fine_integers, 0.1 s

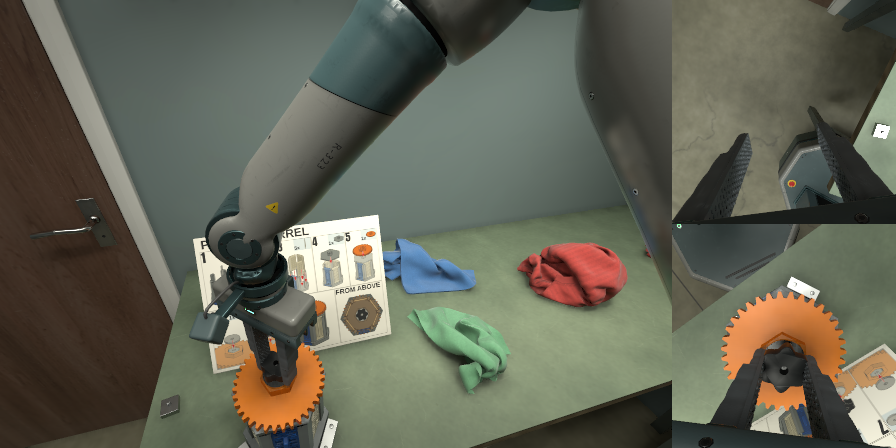R 401 68 200, 0 0 -100, 54 84 0, 38. L 403 541 267, 0 0 -100, 63 -78 0, 70. Base. Camera 143 -3 624, 84 -7 -54, -8 -100 0
40148,6755,19961,-8897,-30120,24,3803,40271,54055,26734,-29583,-10524,62,6976,0,0,0

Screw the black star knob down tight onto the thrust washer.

40151,6746,20171,-8897,-30114,49,5403,40239,54034,26753,-29576,-10524,53,6976,0,-2,-1
